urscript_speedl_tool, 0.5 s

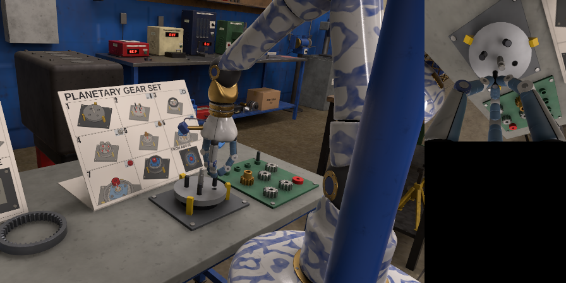R 34 357 793, -1 100 0, 26 1 96, 7, tips 0 -11 146, 9 5 146, -11 6 146. Base. Camera 444, 2 33 94, 100 -7 0

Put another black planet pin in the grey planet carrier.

speedl(in_tool([0.000, 0.000, 0.030, 0.00, 0.00, 0.00]), a=5)
rq_move(255)
set_thumb([0.000, 0.002, 0.000])
set_index([0.000, -0.002, -0.002])
set_middle([0.000, 0.000, 0.000])
set_base([0.000, 0.000, 0.000])
